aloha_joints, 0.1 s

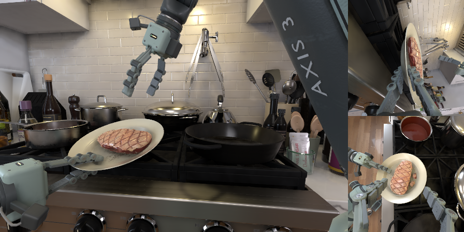R joints 162 -22 130 84 55 90 109, 545 -260 229, 41 24 -88, 51 -86 0, 98. L joints 56 26 -49 112 -109 33 -93, 559 -141 60, 34 -94 -3, 0 -3 100, 13. Torso joints 229. Camera 142 -58 227, 78 -61 -14, -62 -79 0
[0.972, 0.457, -0.848, 1.963, -1.910, 0.583, -1.630, 0.11, 2.828, -0.378, 2.275, 1.474, 0.958, 1.568, 1.903, 0.84, 0.229]

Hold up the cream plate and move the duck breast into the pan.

[0.974, 0.453, -0.838, 1.969, -1.914, 0.571, -1.621, 0.00, 2.830, -0.379, 2.275, 1.477, 0.958, 1.568, 1.902, 0.84, 0.229]
